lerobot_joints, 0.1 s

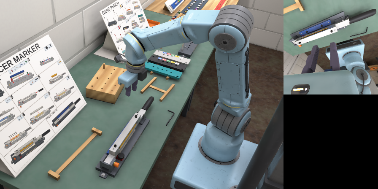R joints -72 20 -74 120 5 66 155, 425 73 1065, 0 0 -100, -13 -99 0, 30. Torso joints 519. Base. Camera 85 862 1717, 28 -73 -62, -90 -42 9
{"j1.pos": -72.2, "j2.pos": 20.1, "j3.pos": -74.1, "j4.pos": 120.3, "j5.pos": 5.3, "j6.pos": 65.6, "j7.pos": 155.4, "grip.pos": 41, "t1.pos": 518.9, "forward.pos": 0.0, "left.pos": 0.0, "turn_left.pos": 0.0}

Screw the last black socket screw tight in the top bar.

{"done": true}
